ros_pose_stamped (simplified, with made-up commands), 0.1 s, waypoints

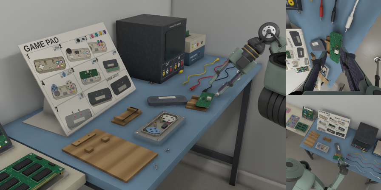R 511 -293 74, 51 39 -76, -76 -21 -62, 36. Base. Camera 152 703 487, 52 -75 -41, -82 -57 0
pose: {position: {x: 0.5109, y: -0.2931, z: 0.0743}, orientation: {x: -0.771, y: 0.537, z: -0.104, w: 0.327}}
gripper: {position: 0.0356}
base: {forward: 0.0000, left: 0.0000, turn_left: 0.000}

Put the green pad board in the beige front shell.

pose: {position: {x: 0.5135, y: -0.2886, z: 0.0720}, orientation: {x: -0.780, y: 0.566, z: -0.080, w: 0.253}}
gripper: {position: 0.0227}
base: {forward: 0.0000, left: -0.0002, turn_left: 0.000}
